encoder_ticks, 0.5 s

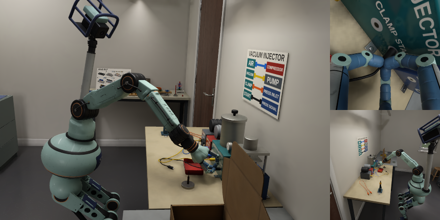R joints 36 46 78 82 28 -41, 641 -361 851, 73 -3 -68, 31 -88 37, 2, tips 0 -11 131, 5 3 129, -9 6 132. Torso joints 196. Base. Camera 278 -1503 1439, 9 96 -25, 100 -8 4
2455,2571,2932,2986,2367,1578,2,0,-11,131,5,3,129,-9,6,132,196,0,0,2048

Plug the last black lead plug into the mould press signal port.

2465,2509,3002,2974,2362,1594,21,0,-19,133,16,9,132,-16,9,133,196,0,0,2048
